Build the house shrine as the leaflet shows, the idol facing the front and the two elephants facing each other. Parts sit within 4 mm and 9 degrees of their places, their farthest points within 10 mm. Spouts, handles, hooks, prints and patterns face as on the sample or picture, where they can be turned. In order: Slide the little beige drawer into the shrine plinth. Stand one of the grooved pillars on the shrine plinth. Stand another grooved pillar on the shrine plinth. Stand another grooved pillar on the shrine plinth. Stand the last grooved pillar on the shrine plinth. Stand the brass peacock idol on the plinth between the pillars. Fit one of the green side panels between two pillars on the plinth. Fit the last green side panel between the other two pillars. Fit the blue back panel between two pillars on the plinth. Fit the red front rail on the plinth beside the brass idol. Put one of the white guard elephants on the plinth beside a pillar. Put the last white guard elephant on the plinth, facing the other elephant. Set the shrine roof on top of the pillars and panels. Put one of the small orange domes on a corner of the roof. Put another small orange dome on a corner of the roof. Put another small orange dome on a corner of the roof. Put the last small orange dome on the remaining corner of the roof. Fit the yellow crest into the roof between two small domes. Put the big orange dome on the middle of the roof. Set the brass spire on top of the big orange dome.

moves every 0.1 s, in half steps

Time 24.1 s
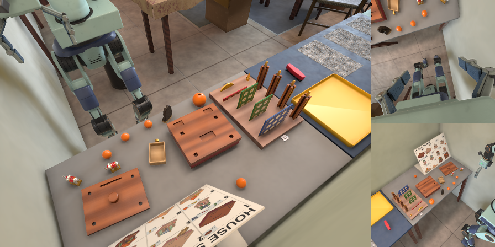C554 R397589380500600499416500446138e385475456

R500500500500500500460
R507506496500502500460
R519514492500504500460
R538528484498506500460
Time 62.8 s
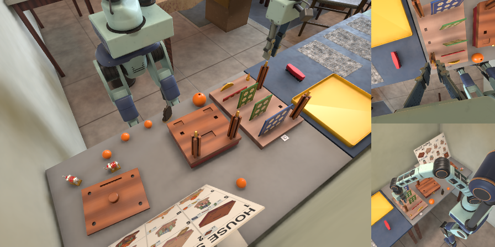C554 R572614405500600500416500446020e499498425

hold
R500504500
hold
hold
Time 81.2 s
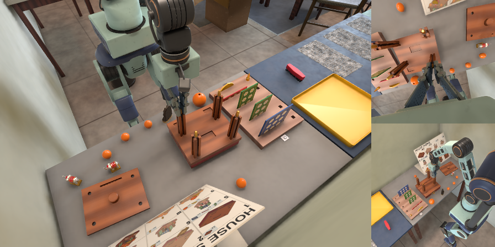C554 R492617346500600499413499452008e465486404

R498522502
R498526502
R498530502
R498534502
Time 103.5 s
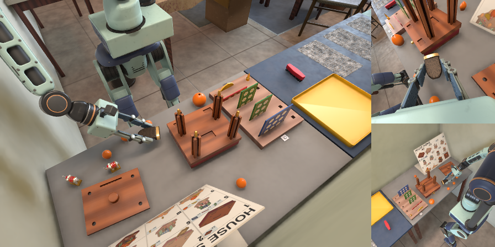C554 R460647346567573513510509401046e388525380

R505492497543520552500
R505498495543526561500
R507500494542528565500
R507502494538528568500
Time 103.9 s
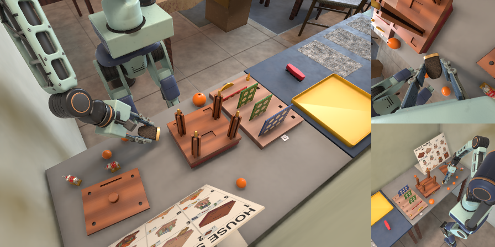C554 R462646345541587528487536408046e421512371

R505504495535530570500
R505504495529530572500
R505504497525528572500
R505502497522528575500
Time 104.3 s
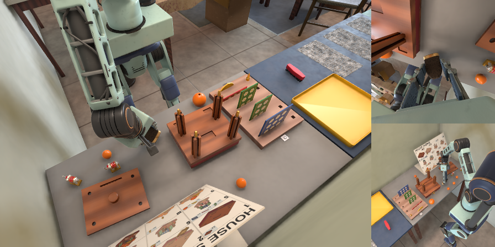C554 R463647344499588548442539428046e452518365

R505502497518526578500
R503502495513522571500
R505504497509520562500
R504512499505512542500
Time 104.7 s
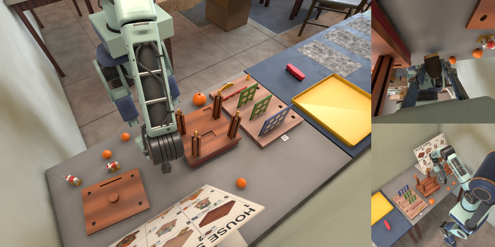C554 R465647343467572560418509444046e473535363

R500520500503506524500
R498520500
R500518500500502502500
hold
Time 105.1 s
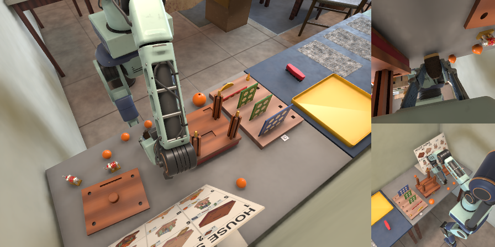C554 R465651344461567563416500446046e477543362

R500504500
hold
hold
hold
R500504498
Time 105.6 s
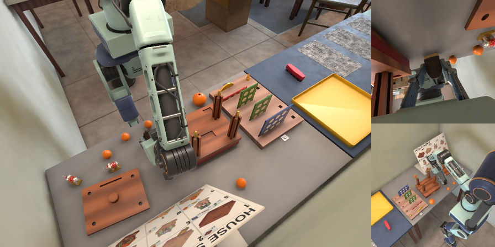C554 R465652344461567563415500447046e477544361

R500508498
R500512500
R500510500
R500500500
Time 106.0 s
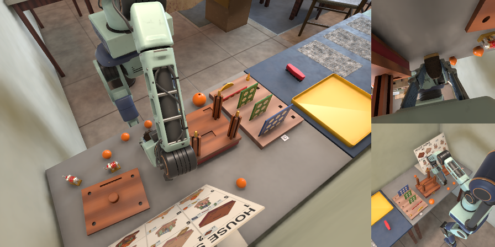C554 R465653343460567563415500447046e477545361

hold
hold
hold
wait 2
R500500500500500500511
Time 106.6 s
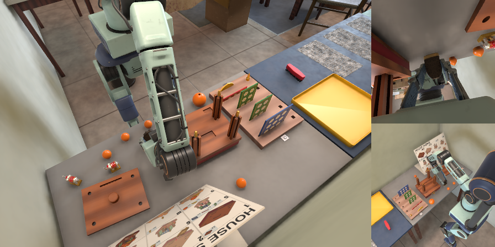C554 R465653343461567563415500447046e477545361

hold
hold
hold
hold
hold
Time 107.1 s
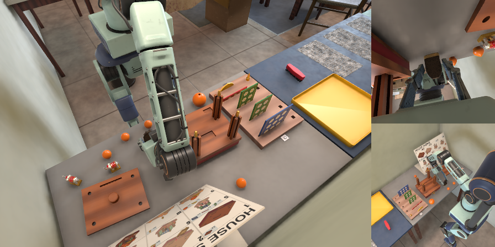C554 R465653343461567563415500447057e477545361

R508488490
R514476479
R520468469
R520464467500500500503
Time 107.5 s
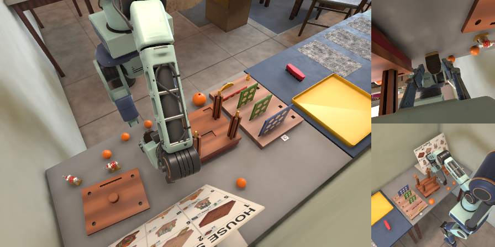C554 R467650340461567563415500447058e477545361

R514464479
R505468493496500499500
R497470505484500491500
R492470512472500481500
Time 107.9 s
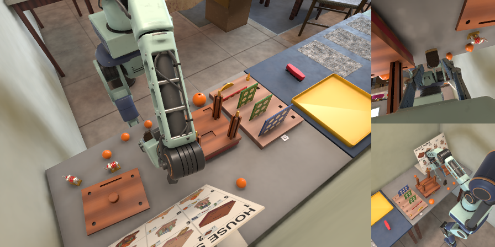C554 R469642337463572559415500447060e476538363

R488474519459500472500
R484478524450500465500
R483478528446500464500
R483480528444500465500
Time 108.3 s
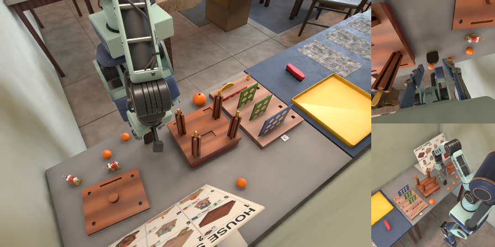C554 R466636341482594529416500446060e467505379

R486486523451500469500
R489494517465500477500
R493504507479500486500
R496512503491500494500
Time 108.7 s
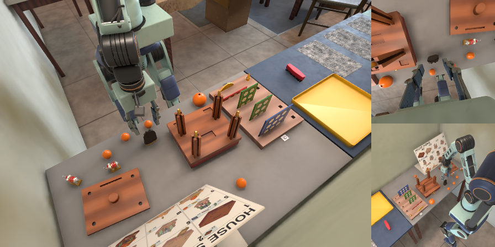C554 R463635345499600500416500446061e456491392

R500512502
hold
hold
R498514500500498500500
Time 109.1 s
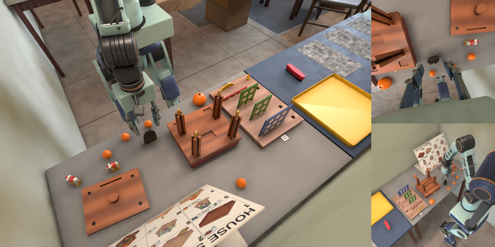C554 R463636345500600499416500446061e455491391

R498530498
R500546498
R500554500
R500548502
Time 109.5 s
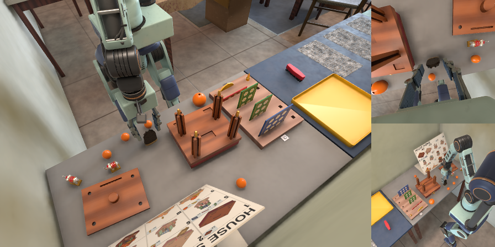C554 R463643345500600500416500445061e457496385

R500538500
R500524498
R500514500
R500508500
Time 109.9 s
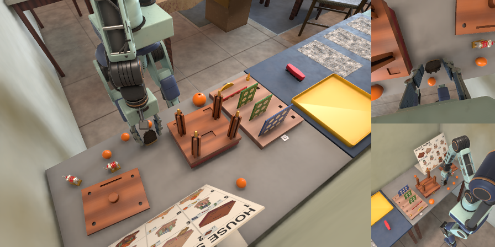C554 R463651345500600499416500445061e457500380

hold
hold
R500498500500498500460
R500498500500498500460
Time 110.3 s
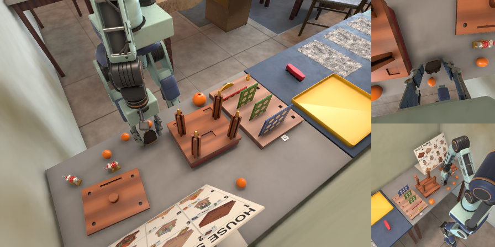C554 R463651345500600499417500445058e457501380

R500500500500500500460
R500500500500500500460
R500500500500500500490
R500500500500500500490
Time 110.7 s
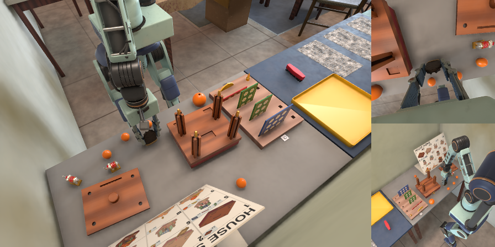C554 R463651345500600499417500445046e457501380

R500500500500500500490
hold
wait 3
R500490500
R500478502
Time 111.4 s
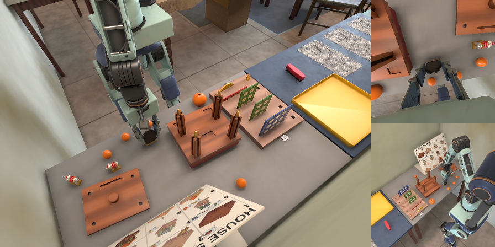C554 R463650345500600499417500445046e457500381

R503462504
R512450508500502498500
R531440520499504496500
R552436534497504495500
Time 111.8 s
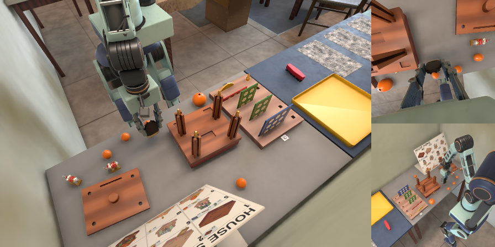C554 R468639348502600498416501446046e456493389

R568438545494504493500
R576446550496504491500
R579450547496506491500
R584450540496506491500
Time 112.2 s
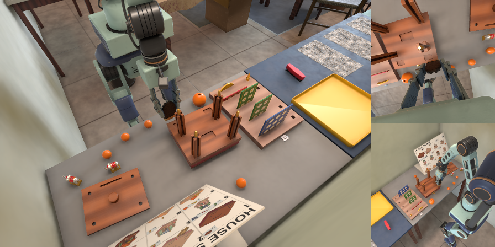C554 R485627358508599493414504450046e458484405

R587450527496504493500
R586452511496504493500
R577462486
R561474471499502494500
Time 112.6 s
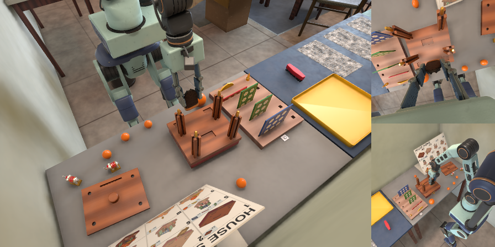C554 R502618358512599491413506452046e461482413

R542486465
R526492468
R525498464
R531504453
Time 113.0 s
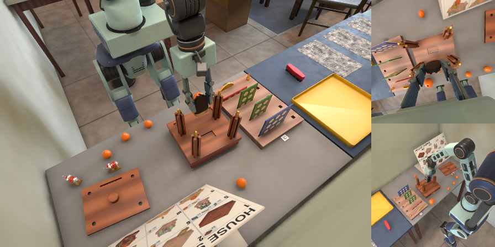C554 R509616350513599491413507452046e464484409

R532518448
R529536453
R519556472
R508566488
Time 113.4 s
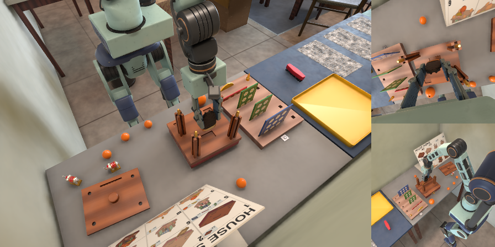C554 R514626342513599491413507452046e471491399

R502560498
R498546500
R498532500498500500500
R500520500
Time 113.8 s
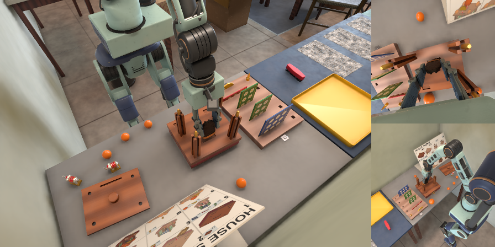C554 R514635342513599490413507452046e474496394

R500508500
hold
hold
hold
R500500500
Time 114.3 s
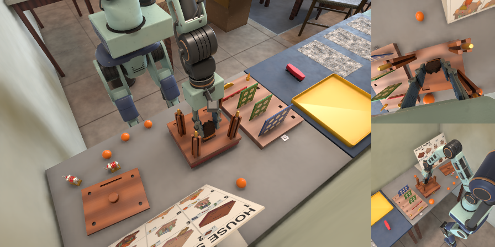C554 R514636342513599490413507452046e475497393

R500504500
R500508500
R500510500
R500508500
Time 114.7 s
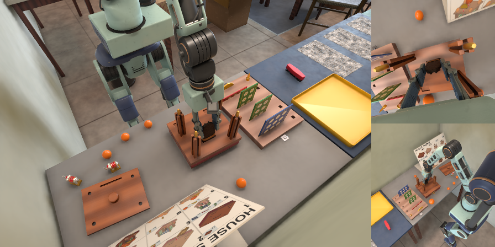C554 R514638342513599490413507452046e475498392

R496504501
R494502501
R498502498504500507500
R504504497509500514500
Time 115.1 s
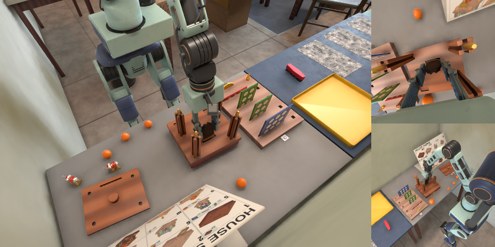C554 R513638342509599492412505452046e476498392

R507506494511500516500
R507504494509500513500
R505504497506500509500
R504508499
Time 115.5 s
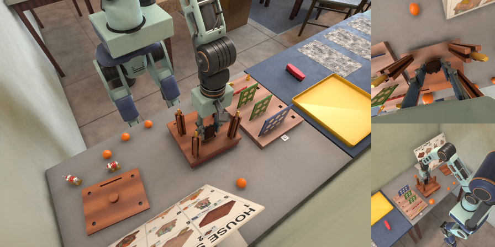C554 R515640341501600499412500452046e483503391

R504508499
R502506500500500500500
R500500500
hold
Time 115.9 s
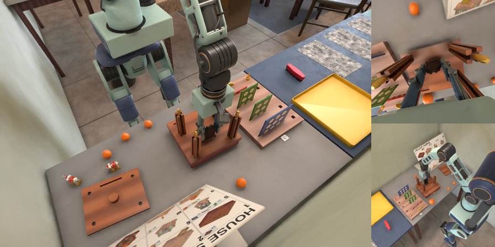C554 R515640341501600499412500452046e483504391

hold
hold
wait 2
R500500500500500500512
hold
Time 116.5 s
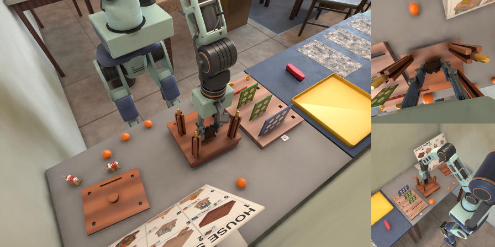C554 R515640341501600499412500452046e483503391

hold
hold
hold
hold
R500484500
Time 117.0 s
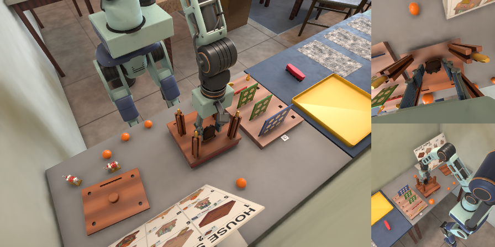C554 R515640341501600499412500452058e483503391

R500466500
R500448502
R500442502
R500450500
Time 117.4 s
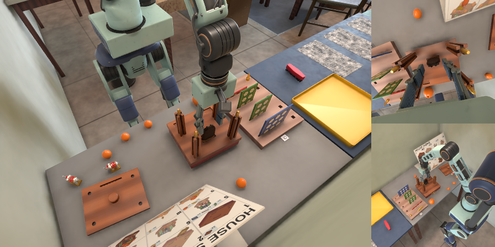C554 R515628341501600498412500452058e480498395

R500460498500500500460
R492458500
R480448504502500500500
R456440507504498499500
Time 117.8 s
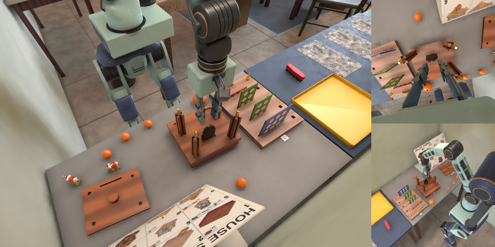C554 R513620341501600499412500452033e476493399

R433438510504498499500
R421446512504498499500
R425458511506498499500
R438472509
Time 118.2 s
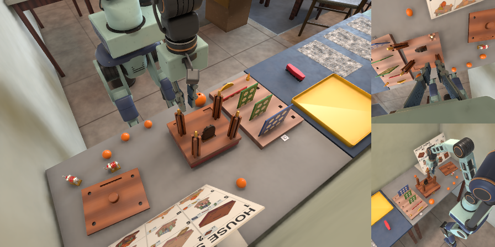C554 R496607344503600502413503451018e464485406

R456486505504498499500
R476502505
R490512502
hold
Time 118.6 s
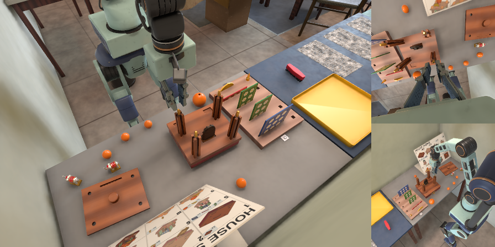C554 R491608345503600503414504450018e461484407

hold
hold
hold
R500514500498500500500
R500528500498498500500
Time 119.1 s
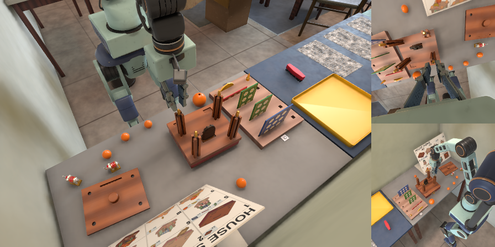C554 R491609345503600503414504450018e461484406

R500536498
R500534498
R500524500
R500516500
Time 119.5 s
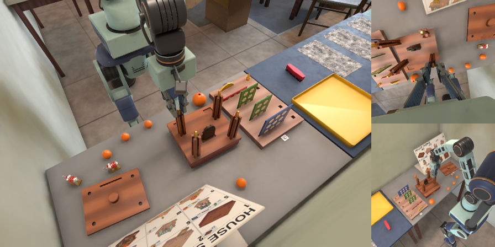C554 R491616345502600502414503449018e463487403

hold
hold
hold
R500500502500500500482
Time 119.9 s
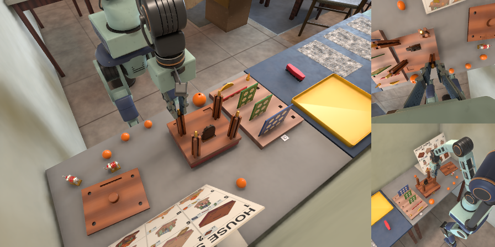C554 R491617345503600502414503449018e463487402

hold
hold
hold
hold
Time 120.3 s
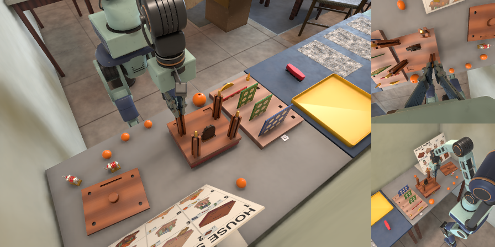C554 R491617345502600502414503449008e464487402

hold
hold
hold
R502500500498502500500
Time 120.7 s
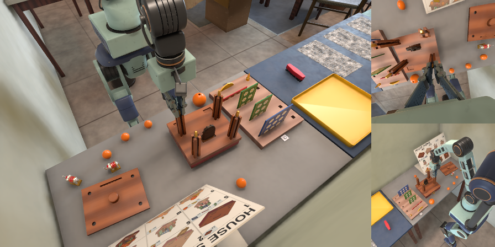C554 R491617345502600502414503449008e464487402

R505500503496504501500
R505500505495504503500
R505504505495504503500
R503506504498504502500
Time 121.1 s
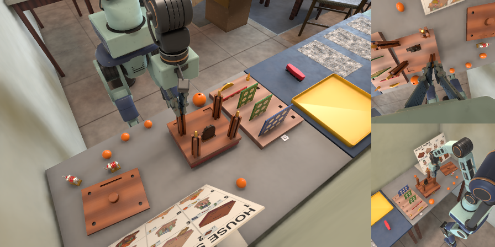C554 R492617346500600499412500452008e465486404

R500512502
R498516502
R498520502500500500500
R498524502
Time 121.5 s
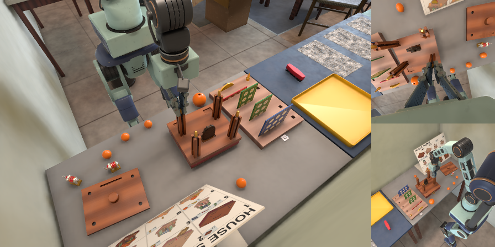C554 R492617346500600499412500452008e465486404

R498528502
R498532502
R498536502
R496538503
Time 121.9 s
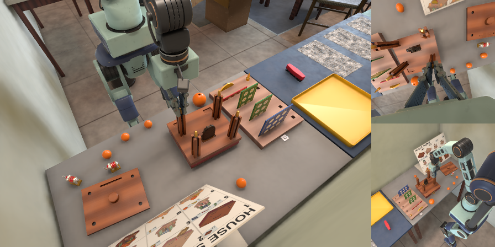C554 R492617346501600498412500453008e465487404

R496540503
R502504498
R502502498
R500502498500500500500
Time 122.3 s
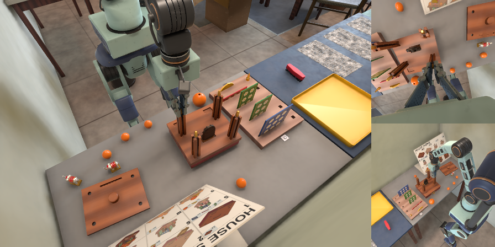C554 R492617346500600500412500453008e465487404

hold
R500504500
hold
R500502502
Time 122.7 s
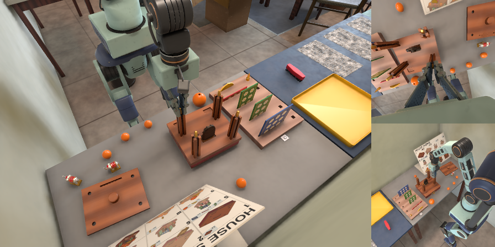C554 R492618346500600499412500453008e465487404

R498500502
R498498502
hold
R500496500500500502512
